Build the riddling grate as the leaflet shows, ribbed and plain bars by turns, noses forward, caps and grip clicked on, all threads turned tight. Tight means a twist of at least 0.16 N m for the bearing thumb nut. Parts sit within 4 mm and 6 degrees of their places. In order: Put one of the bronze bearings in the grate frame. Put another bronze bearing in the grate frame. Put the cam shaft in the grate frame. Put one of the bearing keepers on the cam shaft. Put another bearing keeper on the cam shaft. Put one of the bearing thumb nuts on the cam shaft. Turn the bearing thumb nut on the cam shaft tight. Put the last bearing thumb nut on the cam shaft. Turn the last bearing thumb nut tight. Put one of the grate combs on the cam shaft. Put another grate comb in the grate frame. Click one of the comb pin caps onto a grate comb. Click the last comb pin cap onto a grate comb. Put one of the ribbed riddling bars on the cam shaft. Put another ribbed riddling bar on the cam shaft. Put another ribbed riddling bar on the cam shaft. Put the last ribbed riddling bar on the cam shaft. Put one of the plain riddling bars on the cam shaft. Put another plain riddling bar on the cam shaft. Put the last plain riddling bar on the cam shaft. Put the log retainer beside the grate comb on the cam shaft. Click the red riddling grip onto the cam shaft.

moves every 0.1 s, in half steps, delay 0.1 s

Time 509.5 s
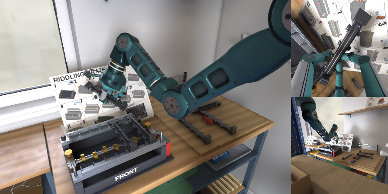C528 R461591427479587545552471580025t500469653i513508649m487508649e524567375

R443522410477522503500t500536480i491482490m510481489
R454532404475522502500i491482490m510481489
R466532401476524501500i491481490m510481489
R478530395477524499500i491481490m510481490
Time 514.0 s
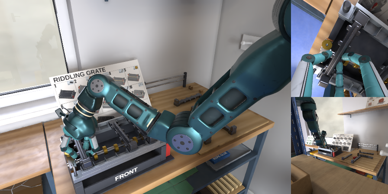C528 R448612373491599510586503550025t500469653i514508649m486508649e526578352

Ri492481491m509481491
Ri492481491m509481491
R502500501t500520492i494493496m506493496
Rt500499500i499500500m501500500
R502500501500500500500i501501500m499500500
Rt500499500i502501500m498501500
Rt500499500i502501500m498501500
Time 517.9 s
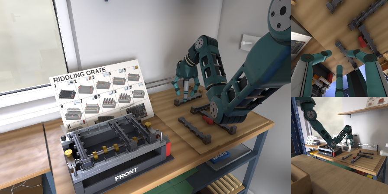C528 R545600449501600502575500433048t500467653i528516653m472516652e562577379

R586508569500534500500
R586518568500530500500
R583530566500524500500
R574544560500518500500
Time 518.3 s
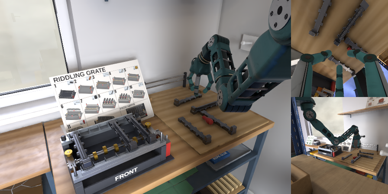C528 R564602463500600500557500418048t500467653i528516653m472516652e569572387

R563560551500514500500
R547570538502510501500
R527570523
R511562509
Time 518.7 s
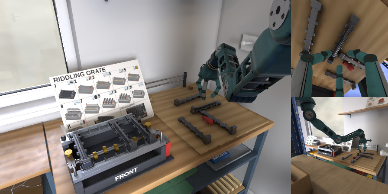C528 R576615473499600499549500413048t500467653i528516653m472516652e575566393

R503546503
R499528502
R498512499
R498504499
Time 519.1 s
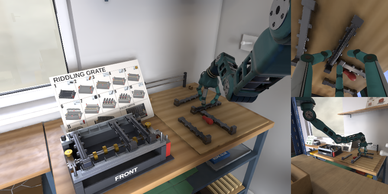C528 R577623474499600500549500413048t500467653i528516653m472516652e576566393

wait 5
R498500499
hold
hold
hold
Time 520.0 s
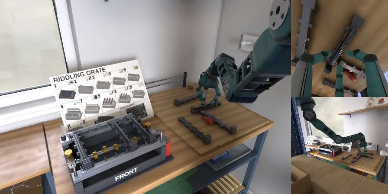C528 R576623473500600500549501413048t500467653i528516653m472516652e575567392

R500506500
R499514502498500499500
R497518503
R493518506
R492518509
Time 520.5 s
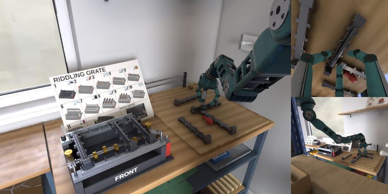C528 R576626474500600499549500413048t500467653i528516653m472516652e575566393

R493514512
R492508514
R493504512
R493504512
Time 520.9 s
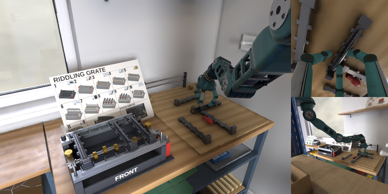C528 R575628476500600499549499413048t500467653i528516652m472516652e575563396

R493504510
hold
R499504502500500500500
R502504496
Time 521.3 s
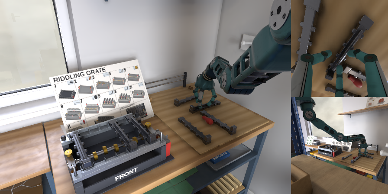C528 R574628478500600500549500413049t500467653i528516652m472516652e574561398

R504502491
R507500488
R507498490
R505498493
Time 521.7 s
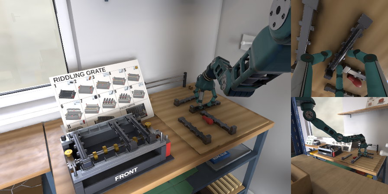C528 R574628476500600500549500413048t500467653i528516652m472516652e574563396

hold
hold
hold
R501500498500502500500
R502500496500504500500
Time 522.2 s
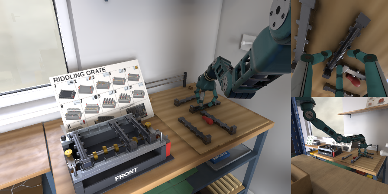C528 R575628476500600500549500413048t500467653i528516653m472516652e575564395

R502500496
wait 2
R500500500
R500502500
R500508500502500501500
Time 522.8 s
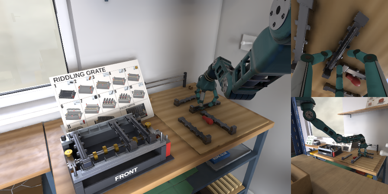C528 R575628475500600500547500412048t500467653i528516653m472516652e575565394

R501516498
R501520498
R500518500
R500512500
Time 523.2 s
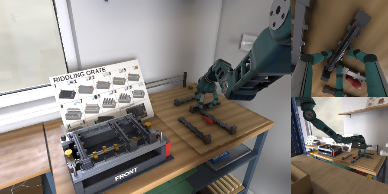C528 R575631475500600500547500412049t500467653i528516653m472516652e575565394

hold
hold
Rt500503500i497498500m501499501
R500502500500500500500t500509500i492496500m506497501
Rt500510500i489494500m509495501
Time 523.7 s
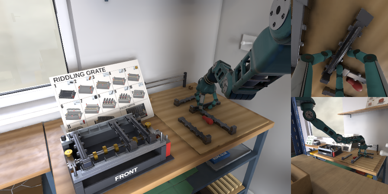C528 R575632475500600500547500412046t500468653i527516653m474515652e575565394

Rt500500499i489493500m511494500
R501502498t500507497i494497497m506497497
Rt500519492i485491490m516491490
Rt500530487i475486482m524486482
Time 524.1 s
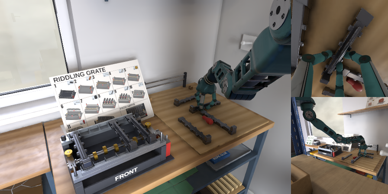C528 R575632475500600501547501412032t500469653i518510652m482510652e575565394

Rt500532484i474484481m526485481
Rt500533484i477486484m523486484
Rt500532485i479487485m520487486
Ri480487485m520487486
Ri480486485m519487486
Rt500532484i481486485m519486486
R499498502i481485485m519486486
R499488502i481485485m518485486
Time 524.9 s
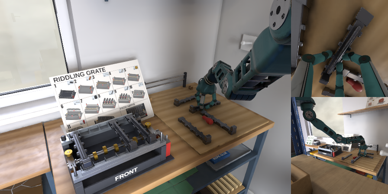C528 R575632475500600501547501412025t500469653i514508649m486508649e575565394

R500472500i481485486m518485486
R498450499500498500500t500533484i482484486m518485487
R495430496500496500500i483484486m517485487
R486414487503488499500i483484486m517484487
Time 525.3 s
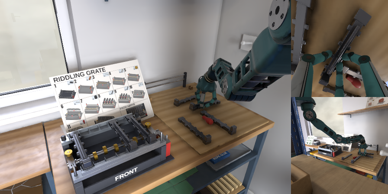C528 R575628475500600500547500412025t500469653i513508649m487508649e575566393

R473400477503480499500i484484486m516484487
R457404464501474498500i484484486m516484487
R444412454501468498500i484483487m516484488
R431430442500464500500i484483487m515484488
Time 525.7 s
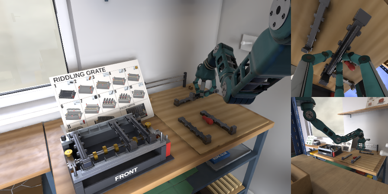C528 R570610471500600501558501418025t500469653i513508649m487508649e573568391

R425440437500464500500t500533483i485483487m515483488
R420454433500464500500i485483487m515483488
R417462430501462498500t500534483i485483487m514483488
R416470427501462498500i486483487m514483488
